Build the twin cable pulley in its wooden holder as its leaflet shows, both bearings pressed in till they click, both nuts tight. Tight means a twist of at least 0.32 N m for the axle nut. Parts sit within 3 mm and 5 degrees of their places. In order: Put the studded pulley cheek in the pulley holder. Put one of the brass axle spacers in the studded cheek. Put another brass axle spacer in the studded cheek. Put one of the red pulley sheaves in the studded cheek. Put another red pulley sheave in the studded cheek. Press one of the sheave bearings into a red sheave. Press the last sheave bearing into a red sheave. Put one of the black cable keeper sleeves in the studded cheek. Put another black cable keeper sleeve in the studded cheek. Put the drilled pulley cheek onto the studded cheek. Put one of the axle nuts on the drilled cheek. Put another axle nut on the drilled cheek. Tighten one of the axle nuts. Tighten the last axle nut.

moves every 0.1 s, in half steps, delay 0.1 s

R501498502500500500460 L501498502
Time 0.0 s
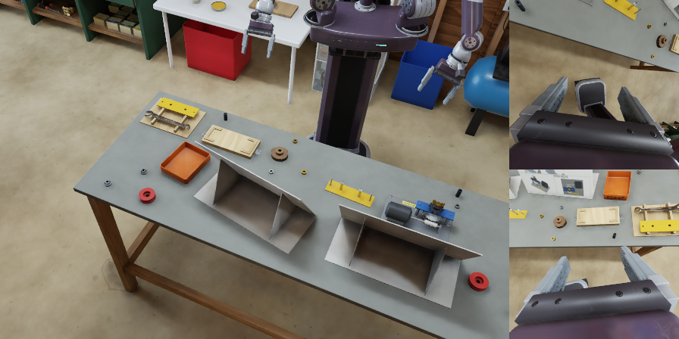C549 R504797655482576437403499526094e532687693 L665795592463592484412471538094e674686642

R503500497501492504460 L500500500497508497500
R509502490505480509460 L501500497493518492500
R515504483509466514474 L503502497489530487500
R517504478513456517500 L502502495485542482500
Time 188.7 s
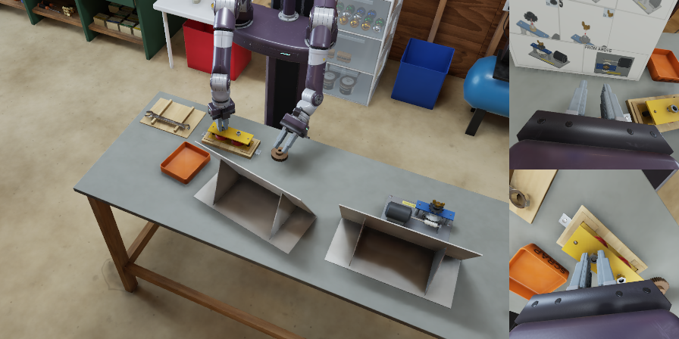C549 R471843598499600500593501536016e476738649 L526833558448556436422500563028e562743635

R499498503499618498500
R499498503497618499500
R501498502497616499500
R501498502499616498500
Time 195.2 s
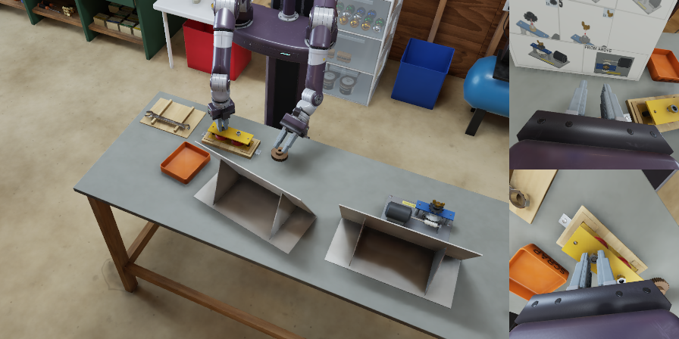C549 R471843598499600500593501536016e476739649 L526833558448556436422500563028e562743635

R501498502499618498500
R501498502499616498500
R501498502499618498500
R501498502499616498500
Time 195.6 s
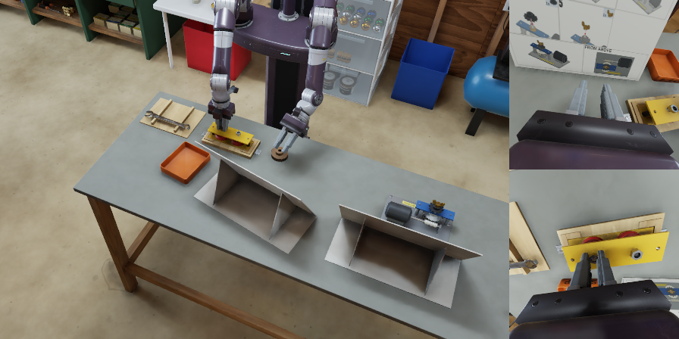C549 R471843598499600500587501452016e476739649 L526833558448556436422500563028e563743635

R501498502497618499500
R501498502497616499500
R501498502497618499500
R499498503499616498500
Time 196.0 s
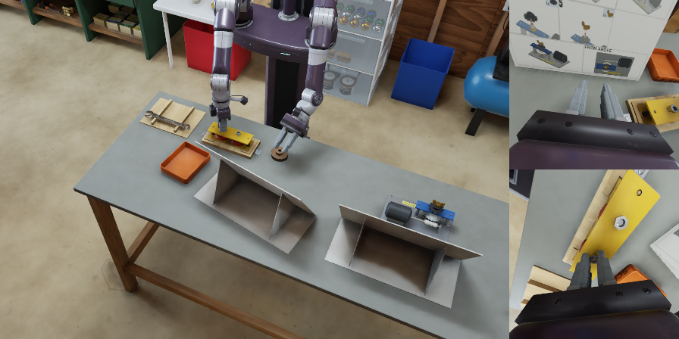C549 R471843598499600500519500402016e476739649 L526833558448556436422500563028e562743635

R499498503499616498500
R499498503497618499500
R499498503497616499500
R501498502497616499500
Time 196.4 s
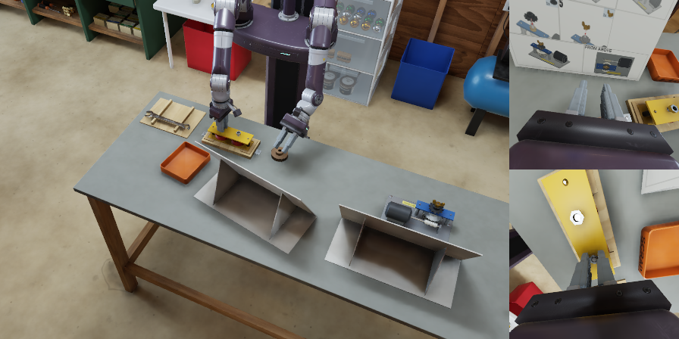C549 R471843598499600500437500422016e476739649 L526833558448556436422500563028e563743635

R501498502499612498500
R501498502500574500500
R501498502500530500500
hold
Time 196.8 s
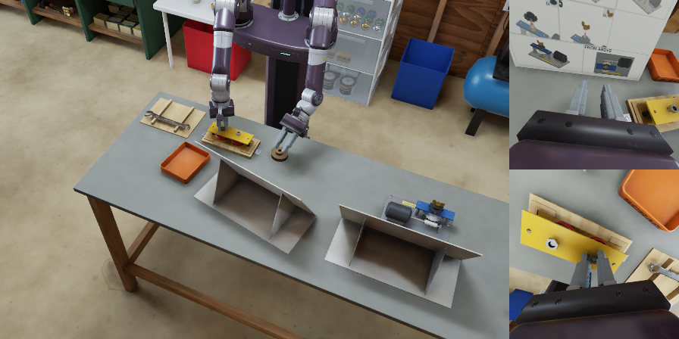C549 R471843598499600500401499485016e476739649 L526833558448556436422500563028e562743635

hold
R499498503500498500511
hold
hold
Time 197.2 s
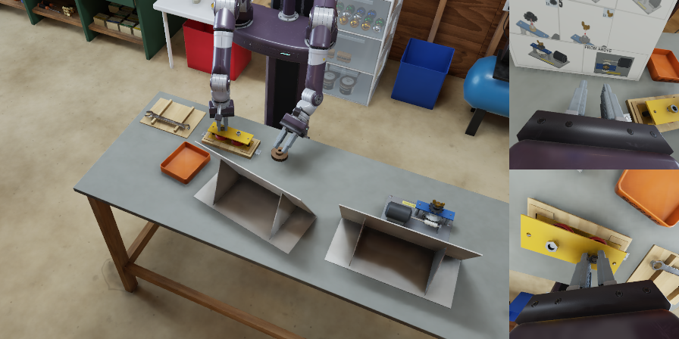C549 R471843598499600500401499487025e476739649 L526833558448556436422500563028e562743635

hold
R501498502500496500500
R501498502500456500500
R500498504500412500500
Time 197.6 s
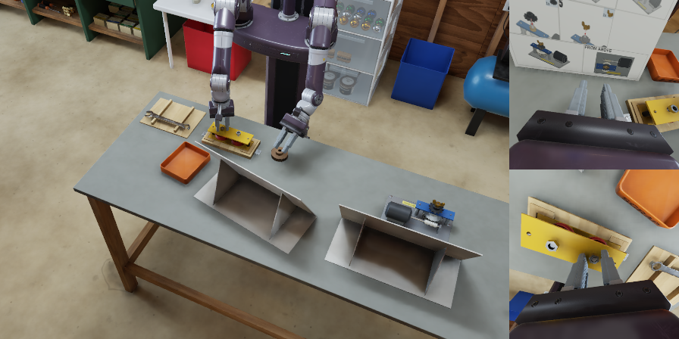C549 R471843598499600500402499482027e476739649 L526833558448556436422500563028e563743635

R500498504500388500500
R499498503500384500500
R500498500500382500500
R501500502500382500500
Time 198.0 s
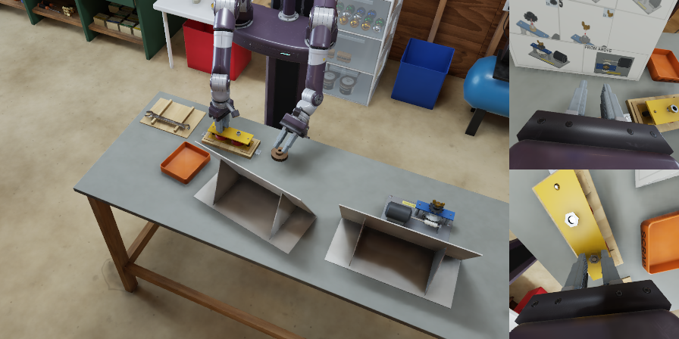C549 R471843598499600500446500416027e476739649 L526833558448556436422500563028e563743635

R499498503500384500500
R499498503500382500500
R499498503499384503500
R501498502499384503500
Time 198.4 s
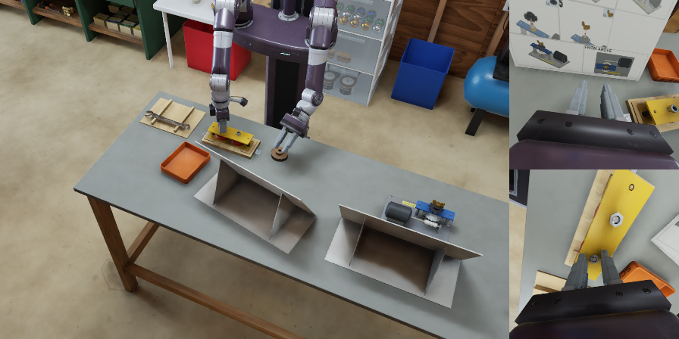C549 R471843598500600500530500405027e476739649 L526833558448556436422500563028e563743635

R501498502500384500500
R499498503503382501500
R499498503501382502500
R501498502500382500500
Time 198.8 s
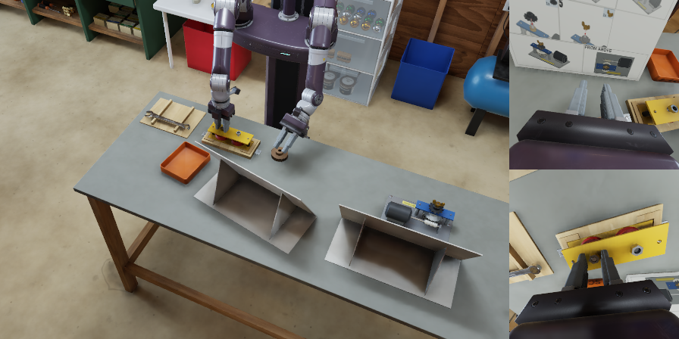C549 R471843598499600500596501472027e476739649 L526833558448556436422500563028e562743635

R500498504500384500500
R499498503501382502500
R499498503501384502500
R501498502501384502500
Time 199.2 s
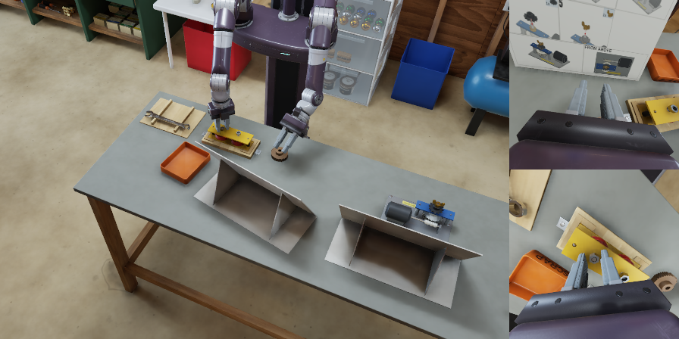C549 R471843598499600500589501546027e476739649 L526833558448556436422500563028e563743635

R501498502500384500500
R501498502500382500500
R499498503498382501500
R499498503499382503500
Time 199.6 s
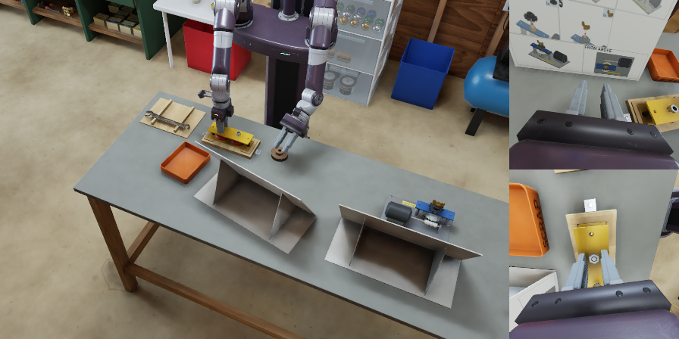C549 R471843598500600500522500597027e476739649 L526833558448556436422500563028e562743635

R499498503501382502500
R501498502500390500500
R499498503500426500500
hold
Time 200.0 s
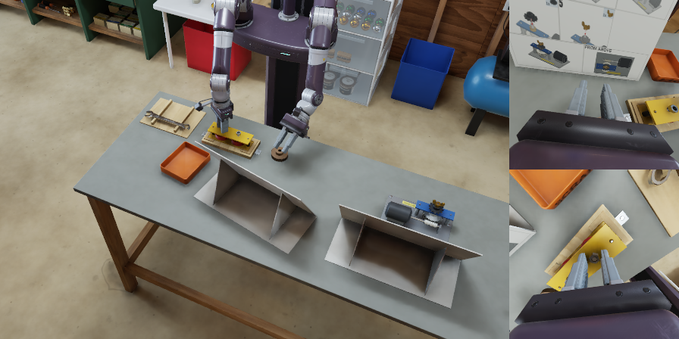C549 R471843598500600500444500583027e476739649 L526833558448556436422500563028e562743635

hold
hold
R501498502500500500473
hold
hold
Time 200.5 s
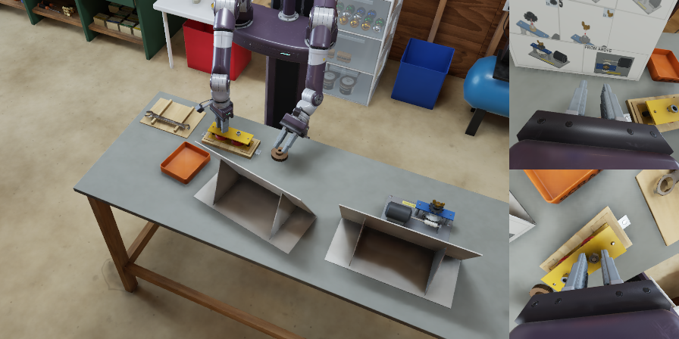C549 R471843598499600500439500580018e476739649 L526833558448556436422500563028e562743635

hold
R501500502498520501500
R501500502498558501500
R499500503499588498500
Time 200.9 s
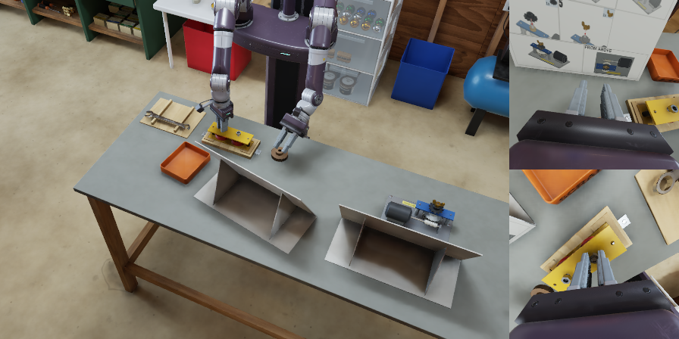C549 R471843598499600500449500586016e476739649 L526833559448556436422500563028e562743635

R499498503499598498500
R499498503499600498500
R501498502499600498500
R501498502499600498500
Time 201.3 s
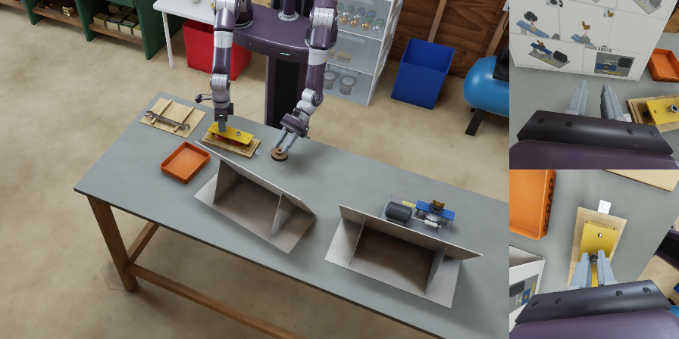C549 R471843598499600500519500598016e476739649 L526833558448556436422500563028e563743635

R501498502499600498500
R501498502499600498500
R501498502499600498500
R501498502499600498500
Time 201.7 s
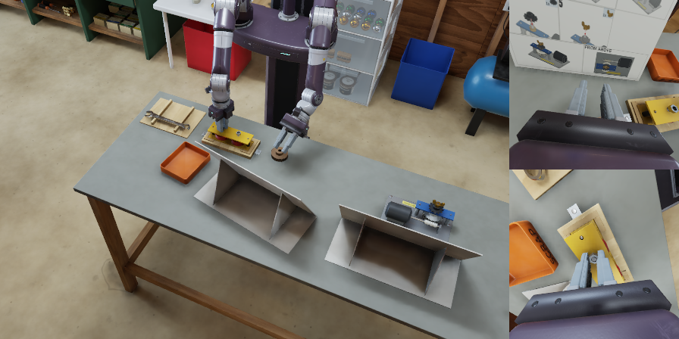C549 R471843598499600500575500566016e476739649 L526833558448556436422500563028e562743635

R501498502499600498500
R501498502499600498500
R501498502499602498500
R501498502499600498500
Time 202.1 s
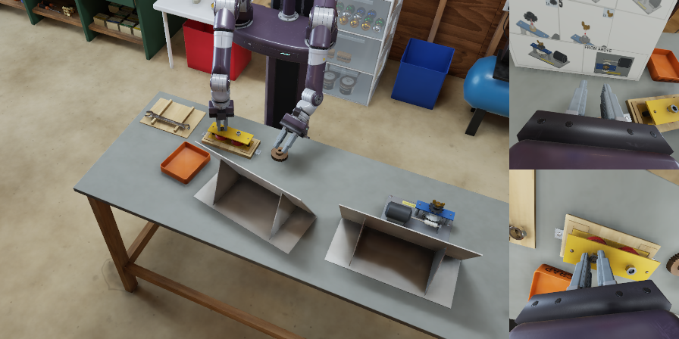C549 R471843598499600500600501498016e476740649 L526833558448556436422500563028e562743635

R501498502499598498500
R501498502499600498500
R501498502497602499500
R501498502497600499500
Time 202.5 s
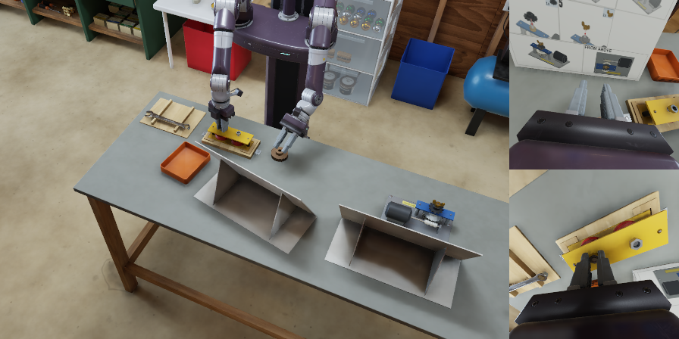C549 R471843598499600500572501430016e476740649 L526833558448556436422500563028e562743635

R501498502499600498500
R501498502499600498500
R501498502497602499500
R501498502497600499500
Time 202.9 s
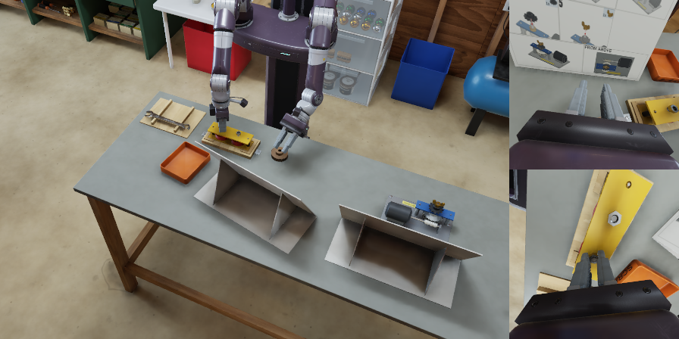C549 R471843598499600500505500400016e476740649 L526833558448556436422500563028e562743635

R501498502497600499500
R501498502499602498500
R499498503500468500500
hold
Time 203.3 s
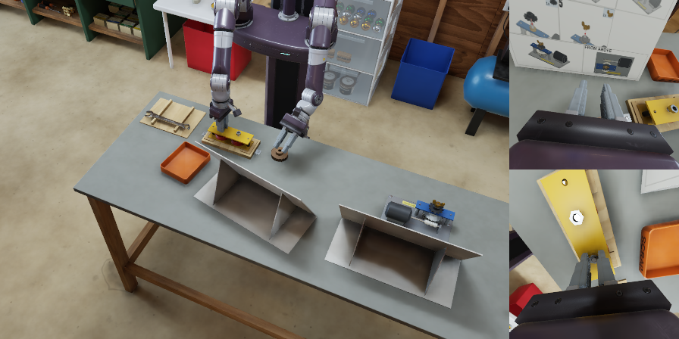C549 R471843598500600500437500422018e476740649 L526833559448556436422500563028e563743635

hold
hold
hold
R499498503500506500500
R499498503500514500500
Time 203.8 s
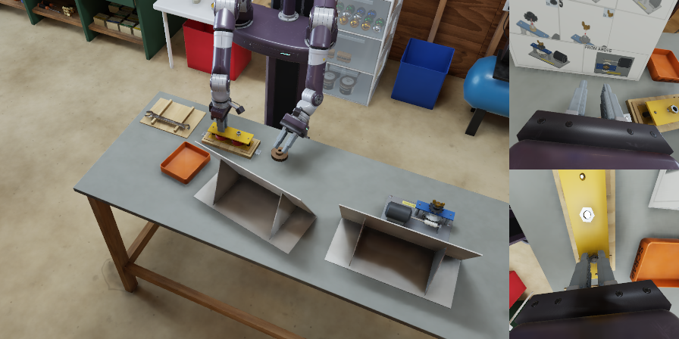C549 R471843598499600500465500406017e476740649 L526833558448556436422500563028e563743635

R501498502500518500500
R501498502500518500500
hold
hold
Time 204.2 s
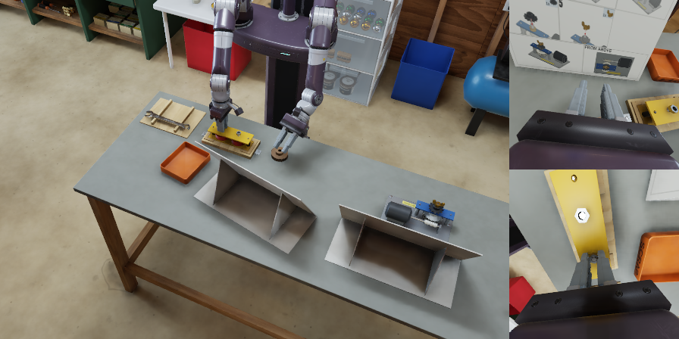C549 R471843598499600500455500411016e476740649 L526833558448556436422500563028e562743635

R499498503500504500500
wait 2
R499498503498504501512
hold
R501498502500502500500
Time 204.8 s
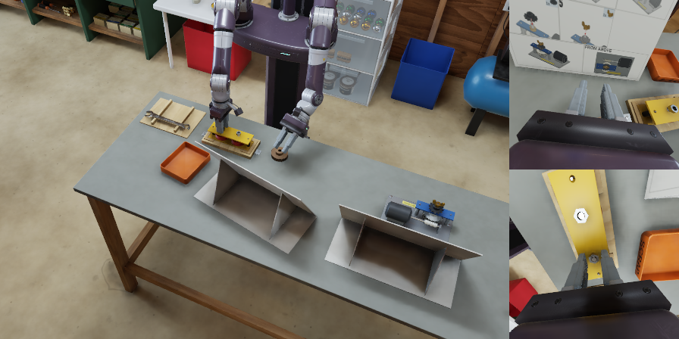C549 R471843598499600500453499412028e476740649 L526833558448556436422500563028e563743635

hold
R501496502500478500500
R499488503500436500500
R499482503500408500500
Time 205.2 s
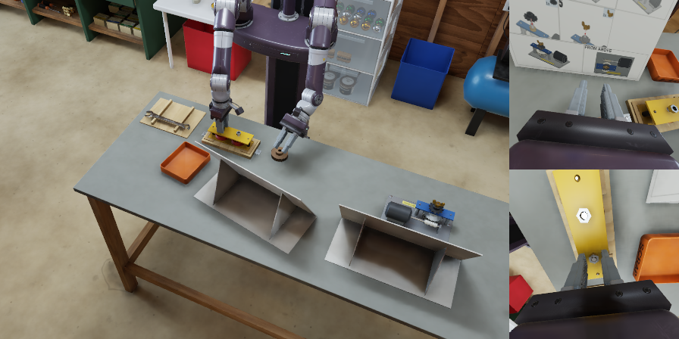C549 R471843598499600500464500407028e476740649 L526833558448556436422500563028e562743635

R500478504500398500500
R501476502500398500500
R502476499500398500500
R506478500500398500500
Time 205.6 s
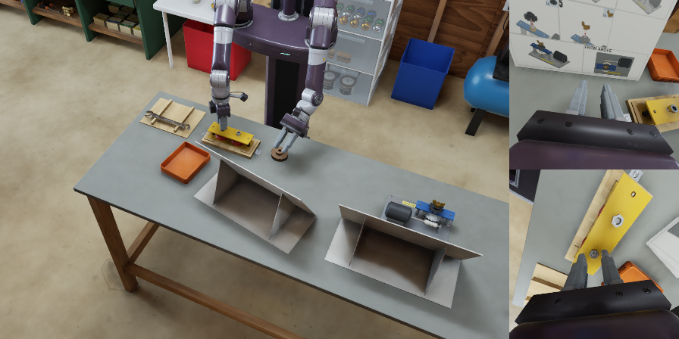C549 R471838598500600500537500407028e476737651 L526833558448556436422500563028e563743635

R510480498500398500500
R517484494500398500500
R522490491498398501500
R524496491499396503500
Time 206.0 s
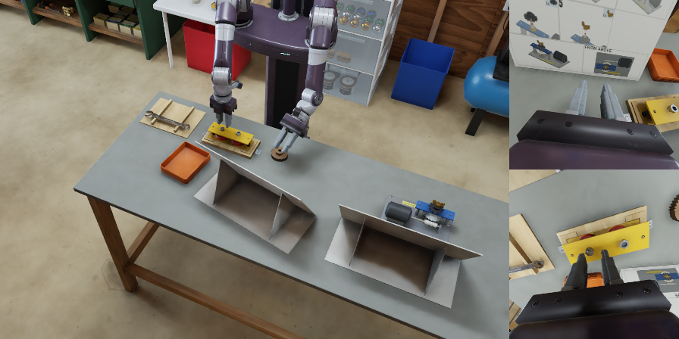C549 R475835596500600499595500468028e478735651 L526833558448556436422500563028e562743635

R524498491501398502500
R526498490501398502500
R524498491500398500500
R521498492500398500500
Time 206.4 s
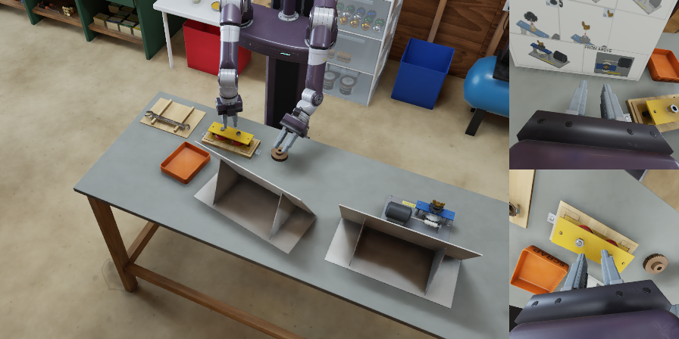C549 R479835594499600500594501534028e481736650 L526833558448556436422500563028e562743635

R519498493498398501500
R517500494498396501500
R515500494500398500500
R513498495500400500500
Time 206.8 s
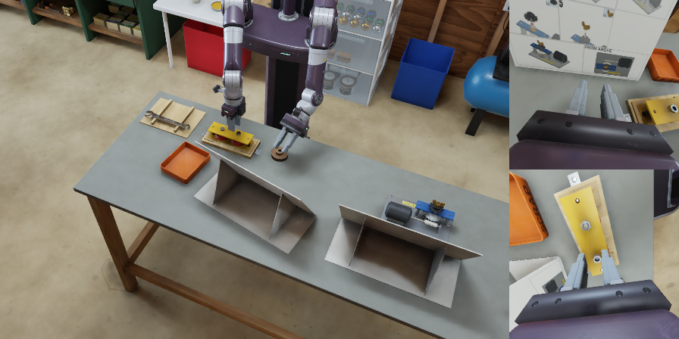C549 R483835592500600500545500589028e483738649 L526833558448556436422500563028e562743635

R512498498498398501500
R510498498498398501500
R508498499499398503500
R508498499499396503500
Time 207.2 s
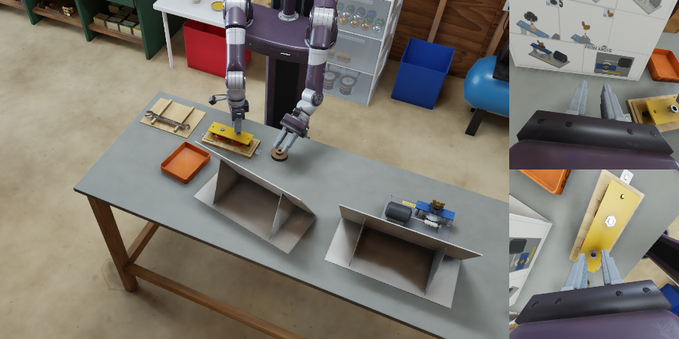C549 R486835591500600500471500596028e484739648 L526833558448556436422500563028e562743635

R506498498500398500500
R504498499500422500500
R501498502500462500500
hold
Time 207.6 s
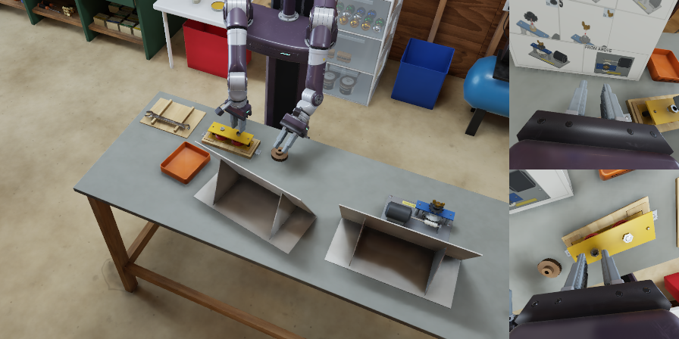C549 R487835590500600500420500560028e485740648 L526833558448556436422500563028e562743635

hold
hold
R500514504497498499500
R500528504
R500528504
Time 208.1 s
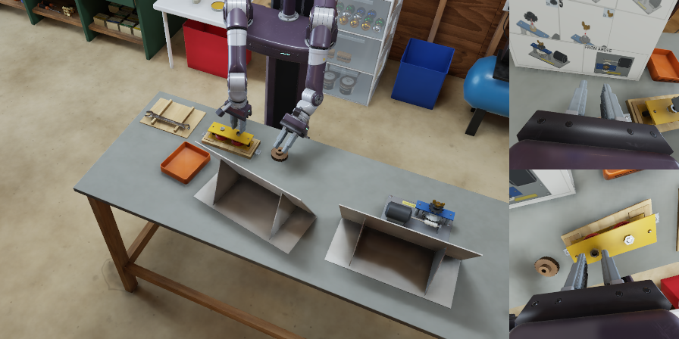C549 R487837590500600499418500558028e485740648 L526833558448556436422500563028e562743635

R501520502500500500500
R501514502
R499508503
hold
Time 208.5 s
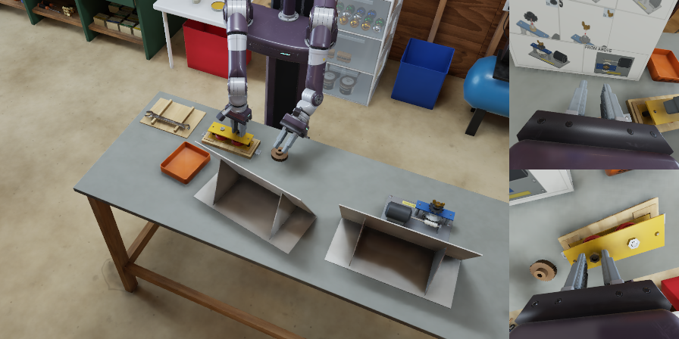C549 R487841590500600500418500558028e485743647 L526833558448556436422500563028e562743635

hold
hold
R499498503500500500472
hold
hold
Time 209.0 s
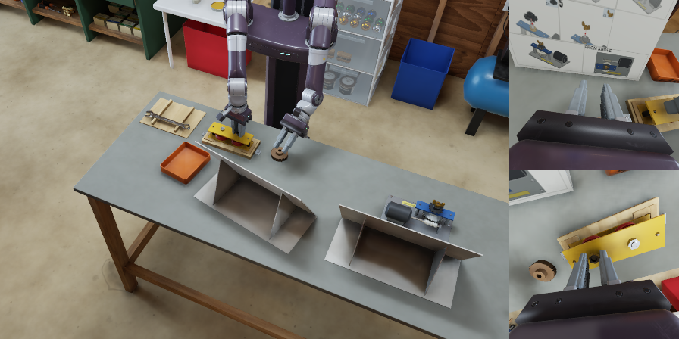C549 R487842590500600500418500558016e485744647 L526833558448556436422500563028e562743635

hold
R501498502500524500500
R501498502499568498500
R501498502499600498500
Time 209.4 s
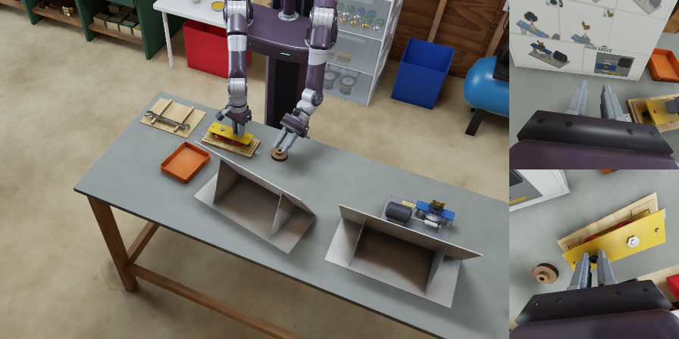C549 R487842590500600499427500568016e485744647 L526833558448556436422500563028e562743635

R501498502501610497500
R501498502501612497500
R501498502499612498500
R501498502499612498500
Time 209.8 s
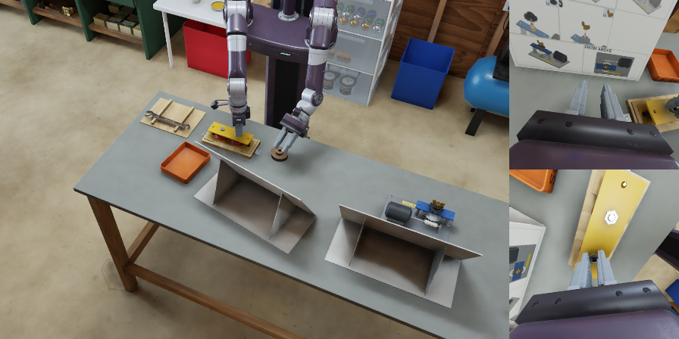C549 R487842590500600500500500600016e485744647 L526833558448556436422500563028e562743635

R501498502501612497500
R501498502501612497500
R501498502499610498500
R501498502499612498500
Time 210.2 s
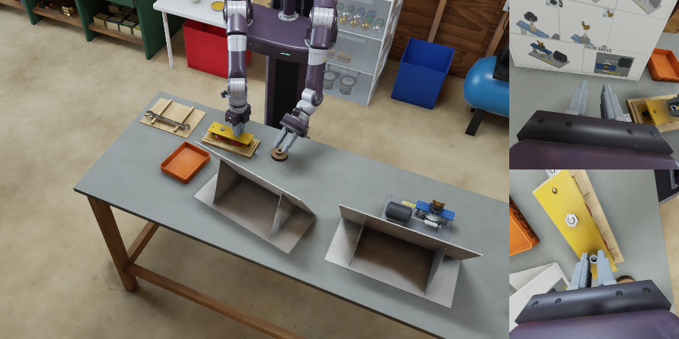C549 R487842590500600500574500567016e485744647 L526833558448556436422500563028e562743635

R501498502501612497500
R501498502501610497500
R501498502499612498500
R501498502499612498500
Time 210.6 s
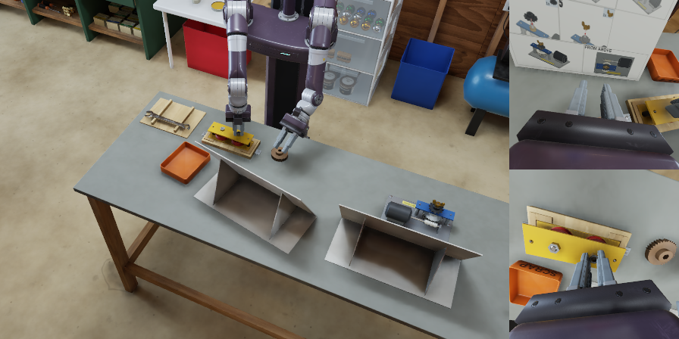C549 R487842590500600500600500491016e485744647 L526833558448556436422500563028e562743635

R501498502499612498500
R499498503499610498500
R499498503499612496500
R499498503499612496500
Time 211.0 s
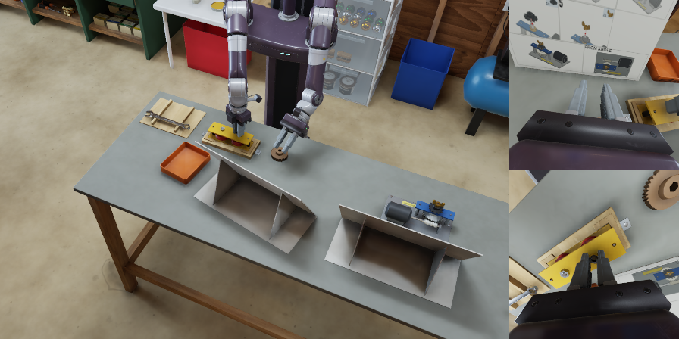C549 R487842590500600500560500420016e486744647 L526833558448556436422500563028e563743635

R499498503499612498500
R499498503499612498500
R499498503499612498500
R499498503499610498500
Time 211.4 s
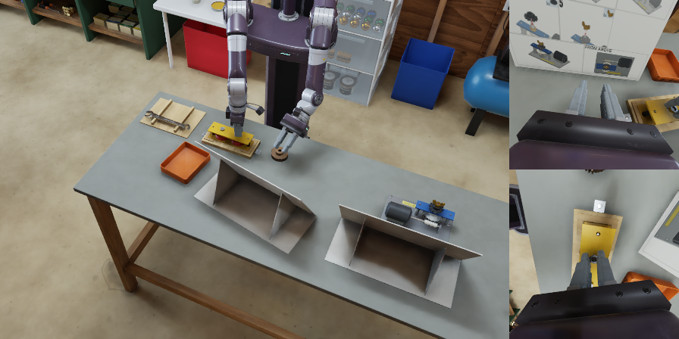C549 R487842590500600499481499402016e485744647 L526833558448556436422500563028e563743635

R499498503501612497500
R499498503501612497500
R499498503500612500500
R499498503500588500500
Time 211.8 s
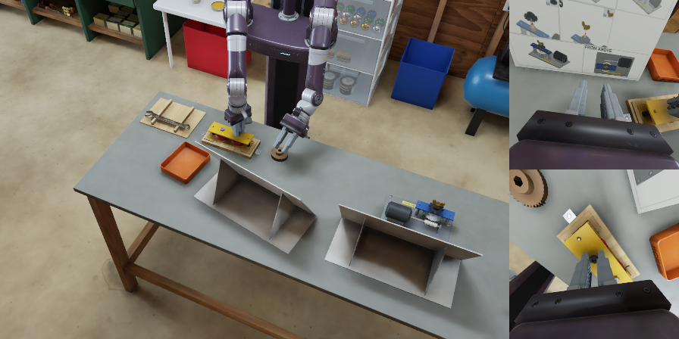C549 R487842590500600499415500448016e485744647 L526833558448556436422500563028e563743635

R499498503500542500500
R499498503500510500500
hold
hold
R499498503500500500511
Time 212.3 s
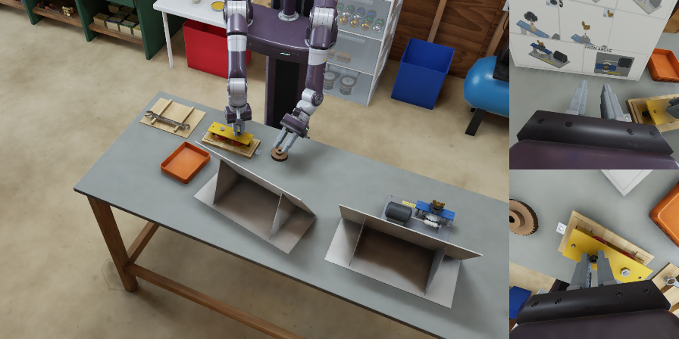C549 R487842590500600499403500475016e485744647 L526833558448556436422500563028e562743635

hold
hold
hold
R501498502500474500500
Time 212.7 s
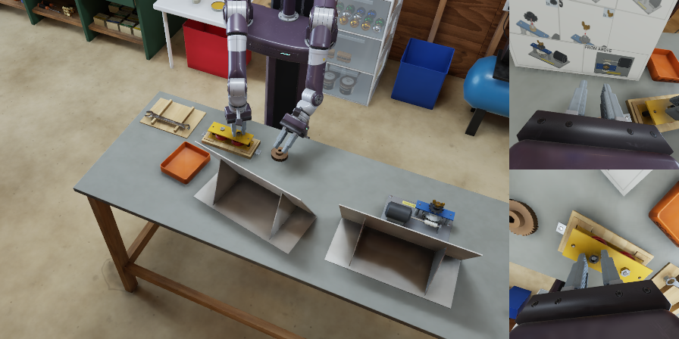C549 R487842590500600499403500475027e485744647 L526833558448556436422500563028e562743635

R501498502500428500500
R499498503500394500500
R499498503498384501500
R500498504498382501500
